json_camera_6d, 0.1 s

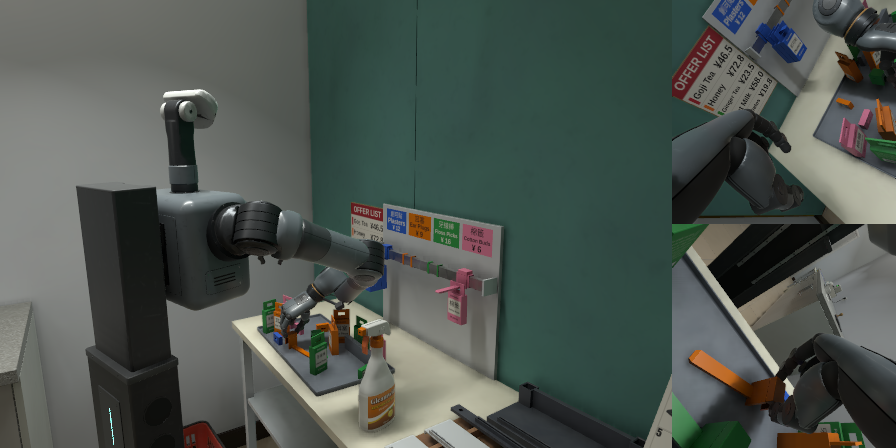R -144 344 1477, -26 85 46, -86 1 -51, 14, tips 16 25 123, 25 67 125, 6 44 72, -13 40 64. L -235 132 1683, 1 94 35, -100 4 -6, 28, tips 17 -16 124, 26 -76 125, 6 -44 75, -13 -40 66. Base. Camera 667, -2 -98 -18
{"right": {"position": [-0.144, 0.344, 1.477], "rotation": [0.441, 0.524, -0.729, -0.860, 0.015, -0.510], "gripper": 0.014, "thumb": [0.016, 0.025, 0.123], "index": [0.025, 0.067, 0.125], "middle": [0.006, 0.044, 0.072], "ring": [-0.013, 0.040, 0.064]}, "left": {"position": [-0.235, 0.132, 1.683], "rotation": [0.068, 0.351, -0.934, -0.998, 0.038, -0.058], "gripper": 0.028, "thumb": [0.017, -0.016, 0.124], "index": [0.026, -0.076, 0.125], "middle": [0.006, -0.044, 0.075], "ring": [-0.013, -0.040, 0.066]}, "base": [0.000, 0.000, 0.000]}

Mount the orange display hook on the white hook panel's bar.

{"right": {"position": [-0.144, 0.342, 1.477], "rotation": [0.441, 0.524, -0.728, -0.860, 0.015, -0.510], "gripper": 0.000, "thumb": [0.018, 0.037, 0.120], "index": [0.024, 0.054, 0.122], "middle": [0.006, 0.044, 0.070], "ring": [-0.013, 0.040, 0.061]}, "left": {"position": [-0.235, 0.132, 1.683], "rotation": [0.068, 0.351, -0.934, -0.998, 0.038, -0.058], "gripper": 0.028, "thumb": [0.016, -0.016, 0.124], "index": [0.027, -0.077, 0.125], "middle": [0.006, -0.044, 0.075], "ring": [-0.013, -0.040, 0.066]}, "base": [0.000, 0.000, 0.000]}
